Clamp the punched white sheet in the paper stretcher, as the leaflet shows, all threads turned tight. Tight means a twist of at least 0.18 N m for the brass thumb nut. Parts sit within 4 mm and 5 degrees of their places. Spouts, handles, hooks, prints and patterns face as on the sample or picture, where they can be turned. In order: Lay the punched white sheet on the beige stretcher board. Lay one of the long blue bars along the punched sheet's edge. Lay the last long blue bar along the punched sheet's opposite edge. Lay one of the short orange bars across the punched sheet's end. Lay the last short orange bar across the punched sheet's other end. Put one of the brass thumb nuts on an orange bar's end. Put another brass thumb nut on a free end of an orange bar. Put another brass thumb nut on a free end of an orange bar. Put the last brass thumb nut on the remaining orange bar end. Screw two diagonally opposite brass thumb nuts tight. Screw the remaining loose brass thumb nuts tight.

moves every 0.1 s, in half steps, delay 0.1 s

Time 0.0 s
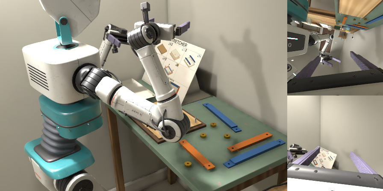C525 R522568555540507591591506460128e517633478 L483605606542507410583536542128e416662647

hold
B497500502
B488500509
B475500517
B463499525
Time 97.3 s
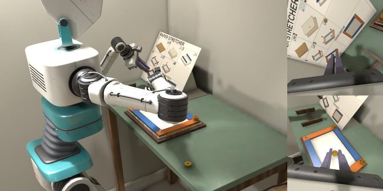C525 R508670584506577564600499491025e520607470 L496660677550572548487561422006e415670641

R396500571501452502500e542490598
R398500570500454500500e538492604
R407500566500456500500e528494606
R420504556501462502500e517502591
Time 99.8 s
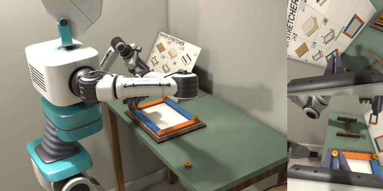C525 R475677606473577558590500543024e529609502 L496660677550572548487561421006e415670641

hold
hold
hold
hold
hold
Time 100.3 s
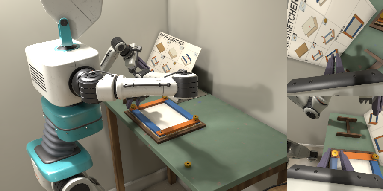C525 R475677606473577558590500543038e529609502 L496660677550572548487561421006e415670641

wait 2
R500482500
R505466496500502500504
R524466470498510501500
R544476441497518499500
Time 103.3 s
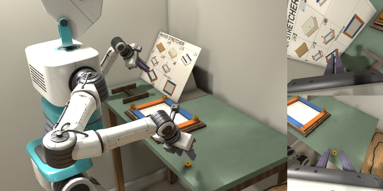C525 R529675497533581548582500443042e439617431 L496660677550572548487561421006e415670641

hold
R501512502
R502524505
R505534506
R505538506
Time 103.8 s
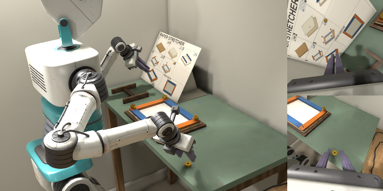C525 R530679497533581548582500443042e441617431 L496660677550572548487561421006e415670641

R505534506
R504526505e509510500
R501514502e503508501
R500504500
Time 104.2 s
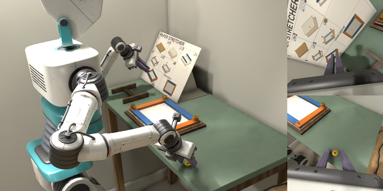C525 R531686499533581548582500443042e443618430 L496660677550572548487561421006e415670641

hold
R500500500500500500460
R498500501500500500460
R498500501500500500460
hold
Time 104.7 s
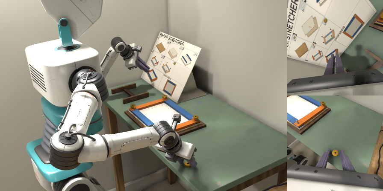C525 R531686499533581548582500443032e443618430 L496660677550572548487561421006e415670641

R500500500500500500468
hold
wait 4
R502480499
R501458502
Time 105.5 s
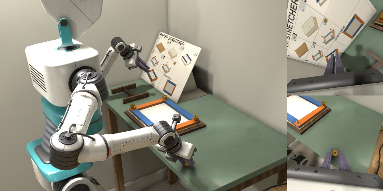C525 R531686499533581548582500443023e443617430 L496660677550572548487561421006e415670641

R496438511500494500500e500496500
R491428524500486500500e508498499
R477446556500468500500e531498495
R461474588500450500500e562498496
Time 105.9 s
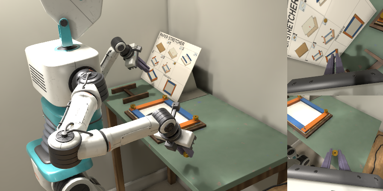C525 R529672503530581550587499450023e446616430 L496660677550572548487561422006e415670641

R452492607501438502500e586496496
R448498613503434501500e608492506
R446502614503432501500e624488517
R447500611500432500500e637486531
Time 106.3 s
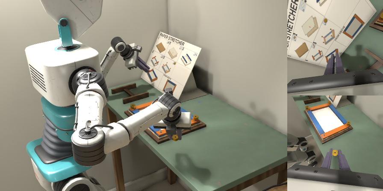C525 R518670526503581558600500495023e469615432 L496660677550572548487561422006e415670641

R451500601500436500500
R456504588502446499500
R471514557502466499500
R485522526502484499500
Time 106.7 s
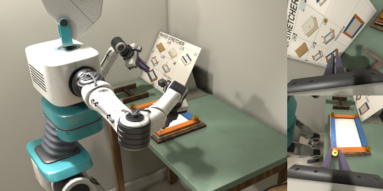C525 R507671547477581554592500539023e494610442 L496660677550572548487561422006e415670641

R495516509
R501506502500500500500
hold
hold
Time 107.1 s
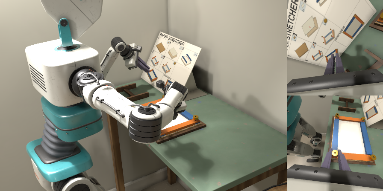C525 R506674549475581553590500543023e496610444 L496660677550572548487561421006e415670641

hold
R499500498
R501500497
R501502497
R501506497
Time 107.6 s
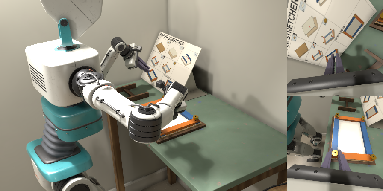C525 R506674548475581553590500543023e496610443 L496660677550572548487561421006e415670641

R502510499
R500510500
R500508500
R500508500
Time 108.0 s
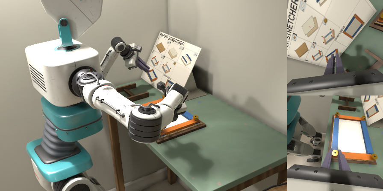C525 R506676548475581553590500543023e496610443 L496660677550572548487561421006e415670641

R500506500
hold
hold
R500500500500500500515
hold
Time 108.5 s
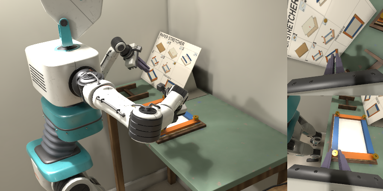C525 R506677548475581553590500543023e496610444 L496660677550572548487561421006e415670641

hold
hold
hold
hold
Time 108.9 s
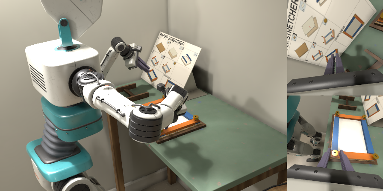C525 R506677548475581553590500543038e496610444 L496660677550572548487561421006e415670641

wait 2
R500490500 L506502489480488485532
R500480500501496497500 L514504476458474471500
R500478500503480488500 L518506468442466464500
R500480500504462474500 L522506462433464464500
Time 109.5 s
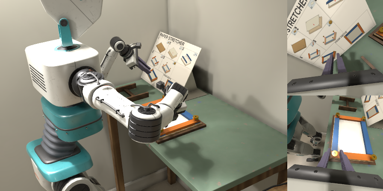C525 R506674548475582552587495549038e496610443 L499661672557574536511537408035e419672632

R499486498501438458500 L523506459430464466500
R502490499494418443500 L522506457431464468500e525502438
R502494499489406441500 L522506457427464469500e503506468
R502496499485402447500 L522504457424466473500e488510492
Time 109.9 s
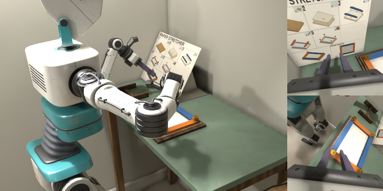C525 R507671548482591537539472588038e503607449 L504662663569571514539479411038e424673620

R501498497481400454500e557472560 L522506451422472482500e487506506
R503502497479398459500 L522510442420476492500e490502511
R503508497481396467500 L522510437419476501500e491502515
R501510497482396475500 L518512437422476511500e493498523
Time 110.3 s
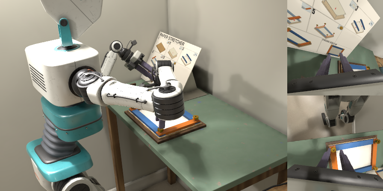C525 R507672547493599513458485589038e515602463 L509664651575565487551431449038e421674622

R501514497485396481500 L511516440435476536500e511478550
R502518499487398486500 L500522447451478562500e535454572
R502520499490410493500 L493522464469478567500e541442572
R500520500495428498500 L488516479483474560500e536442561
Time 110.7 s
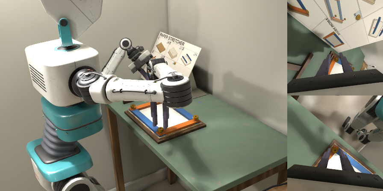C525 R507675547499600501407499536038e521600473 L510669640551581471582444487038e427665635

R500520500499452498500 L489510485495470553500e528440562
R499518498500474500500 L492508488502466549500e521432567
R499510498500490500500 L493508490506462548500e524420564
L496506486510460546500e535410548
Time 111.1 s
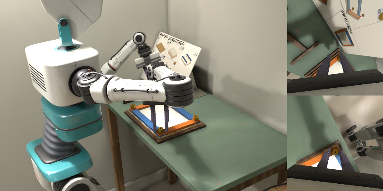C525 R507679547500600500401500512038e521601474 L508671637522596481597480511038e432650649

L507504477514456542500e549412515
R500500500 L518500468517454534500e559420485
L528498461517450523500e555430471
L534500458515446513500e543438470
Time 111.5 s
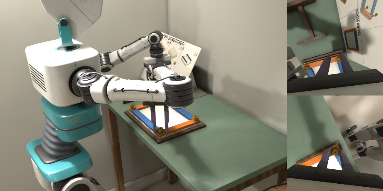C525 R507679547500600500401500513038e521601474 L512671630499600496590503544038e444632648

L530512469509448500500e521466484
L520524482504454494500e501498497
L509534491499470494500e494520501
L503536497498484496500e492524501
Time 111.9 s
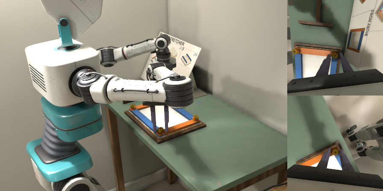C525 R507679547500600500401500513038e521601474 L516676626499600500570500571038e447629645

L502522499e495512502
L500508500
L500500500500500500500
hold
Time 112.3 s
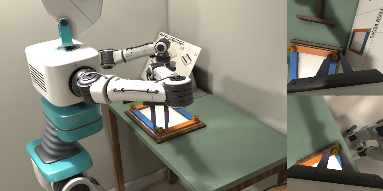C525 R507679547500600500401500513038e521601474 L516679626500600500568500573038e446631645

hold
hold
hold
L499500498
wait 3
R499500498 L497500499
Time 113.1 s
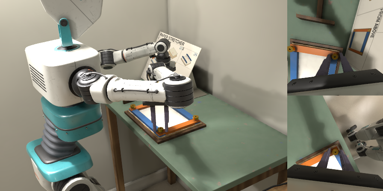C525 R507679547500600500401500513038e521601474 L516679626500600500568500573038e446631645

R497500499500500500481 L497500499500500500481
hold
R500500500
hold
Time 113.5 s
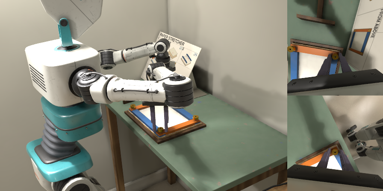C525 R507679547500600500401500513025e521601474 L516679625500600500568500573025e446631645

hold
hold
R500500500500506500494 L500500500500506500494
R500500500500538500500 L500500500500538500500
R500500500500574500500 L500500500500574500500
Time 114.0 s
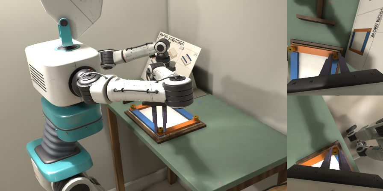C525 R507679547500600500402500518025e521601474 L516679625500600500572500569024e446630646

R500500500500598500500e500496500 L500500500500598500500
R500500500500610500500 L500500500500610500500
R500500500500614500500 L500500500500614500500
R500500500500614500500e500498500 L500500500500614500500
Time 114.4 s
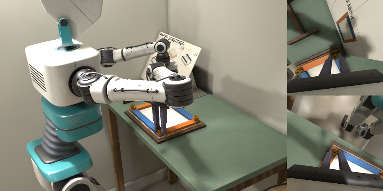C525 R507679547500600500441500581025e521601474 L516679625500600500600500501024e446628647

R500500500500614500500 L500500500500614500500
R500500500500616500500 L500500500502616499500e500482509
R500500500500616500500 L500500500502616499500
R500500500500614500500 L500500500500614500500
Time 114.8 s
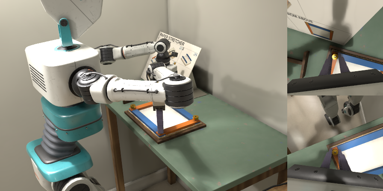C525 R507679547500600500525500597025e521601474 L516679625500600500564500423024e446624649

R500500500500616500500e500498500 L500500500500614500500
R500500500500616500500 L500500500500616500500
R500500500500614500500 L500500500500616500500
R500500500500614500500e499494498 L500500500500616500500
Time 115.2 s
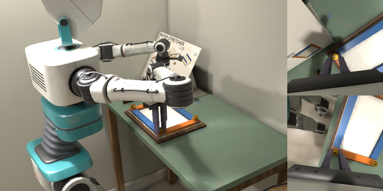C525 R507679547500600500590500543025e521602473 L516679625500600500482500402024e445622650

R500500500500616500500 L500500500500616500500
R500500500500616500500 L500500500500614500500e500486504
R500500500500616500500 L500500500502614499500
R500500500500616500500 L500500500502616499500
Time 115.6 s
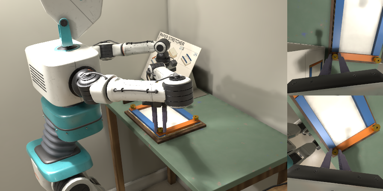C525 R507679547500600500591500458025e521601473 L516679625500600500413500450024e445620651

R500500500500614500500e500496504 L500500500500616500500
R500500500500614500500 L500500500500614500500
R500500500500616500500 L500500500500614500500
R500500500500616500500 L500500500500616500500e501490502
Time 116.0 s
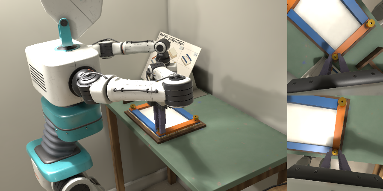C525 R507679547500600500526500403025e521601473 L516679625500600500406500535024e445619651

R500500500500616500500 L500500500500616500500
R500500500500614500500e500496500 L500500500500614500500
R500500500500604500500 L500500500500604500500
R500500500500588500500 L500500500500588500500
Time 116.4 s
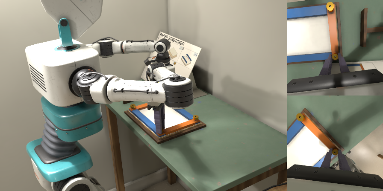C525 R507679547500600500443500418025e521601474 L516679625500600500466500594024e446617651

R500500500500552500500 L500500500500552500500
R500500500500518500500 L500500500500518500500
hold
hold
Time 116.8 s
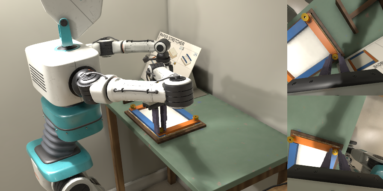C525 R507679547500600500420500440025e521601474 L516679625500600500498500600024e446617651

R500500500500500500510 L500500500500500500510
R500500500500500500508 L500500500500500500509
hold
hold
hold
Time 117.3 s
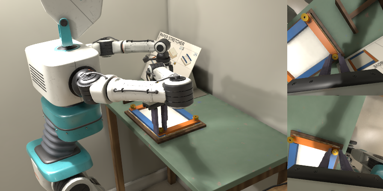C525 R507679547500600500420500440033e521601474 L516679625500600500498500600033e446617651

hold
R500500500500494500500 L500500500500494500500
R500500500500462500500 L500500500500462500500
R500500500500426500500e500496500 L500500500500428500500e497496503
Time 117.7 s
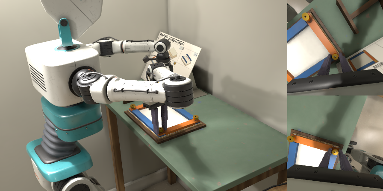C525 R507679547500600500428500431033e521602474 L516679625500600500486500599033e446617651

R500500500500402500500 L499500498500404500500
R500500500500390500500 L500500500500390500500
R500500500500386500500e500498500 L500502500500386500500
R500500500500386500500 L500500500500386500500
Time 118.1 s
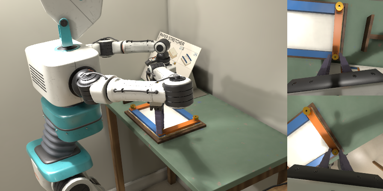C525 R507679547500600500499500400033e521601474 L516679625500600500419500559033e445618651

R500500500500384500500 L500498500500386500500
R500500500500384500500 L500500500500386500500
R502500499500386500500e499496498 L500502500500386500500
R500500500500386500500 L500500500500386500500e503506497
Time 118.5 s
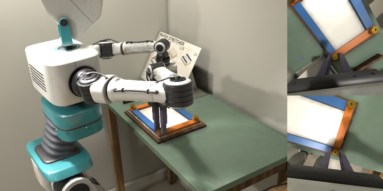C525 R507679547500600500577500436033e521601474 L516679625501600500403500476033e445620651

R500500500500384500500 L500500500500386500500
R500500500500384500500 L500500500500386500500
R500500500500384500500 L499500498498386501500e501506497
R500500500500384500500 L500500500498386501500
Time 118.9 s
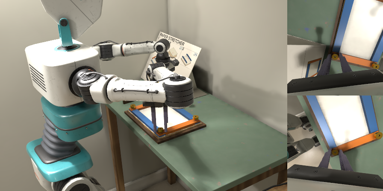C525 R507679547500600500598500518033e521601474 L516679625500600500455500411033e445622650

R500500500500386500500e499492498 L501500502500386500500
R500500500500386500500 L500500500500386500500
R500500500500384500500 L499500498500388500500
R499500498498384501500 L499500498500388500500e502508495
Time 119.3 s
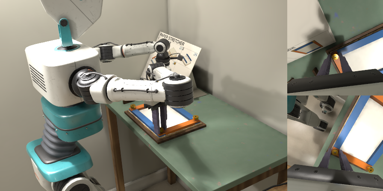C525 R507679547500600500549500587033e521601473 L516679625500600500539500408033e445625649

R500500500500386500500 L500500500500386500500
R500500500500386500500 L500500500498386501500
R500500500500384500500e500496504 L500502500498386501500
R500500500500384500500 L500500500500386500500
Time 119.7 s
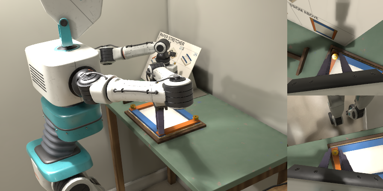C525 R507679547500600500464500593033e521601473 L516679625500600500596500471033e446627648

R500500500500386500500 L500500500500386500500e500510496
R500500500500388500500 L500500500500388500500
R500500500500396500500e500496500 L501498502500396500500
R500500500500410500485 L500500500500412500484
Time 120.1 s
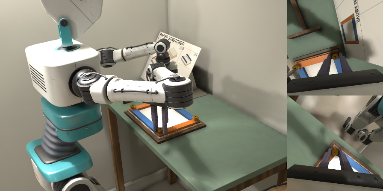C525 R507679547500600500406500535033e521601473 L516679625500600500586500551033e446630646

R500500500500446500500 L500502500500448500500
hold
L500500500500498500500
hold
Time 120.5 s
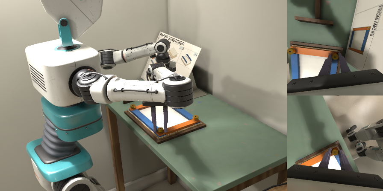C525 R507679547500600500401500512033e521601473 L516679625500600500572500570024e446631645

hold
hold
L500500500500500500493
R500500500500506500492 L500500500500506500500
R500500500500538500500 L500500500500538500500
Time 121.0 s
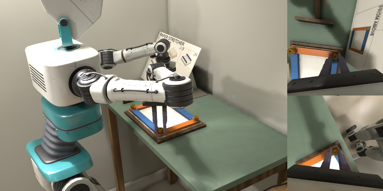C525 R507679547500600500401500513025e521601473 L516679625500600500572500569024e446631645

R500500500500574500500 L500500500500574500500
R500500500500596500500 L500500500500598500500
R500500500500608500500e502494504 L500500500500610500500e499482512
R500500500500614500500 L500500500500614500500
